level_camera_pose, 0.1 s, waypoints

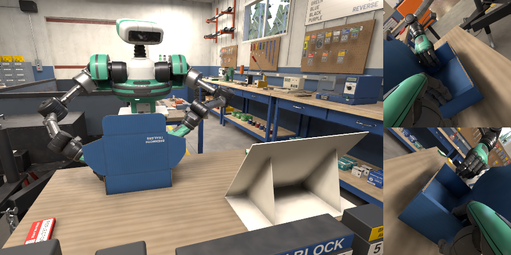R -313 423 716, 26 96 -5, 95 -25 20, 20, tips 15 32 123, 21 67 125, 4 68 125, -13 68 122, -28 67 109. L -77 359 802, -3 100 0, 96 3 28, 31, tips 15 -25 124, 21 -71 126, 4 -69 125, -12 -70 121, -27 -72 109. Base. Camera 1252, 0 29 96, 100 0 0
R422606429526596495595475520020t500500500i500500500m500500500r500500500l500500500 L481590451497600500596503528031t500500500i500500500m500500500r500500500l500500500 B500500500

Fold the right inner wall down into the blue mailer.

R421606428530595495594471519001t502518494i499485496m500492498r500494498l501498500 L481591451498600500596501528033i500496501l500501500 B500500499
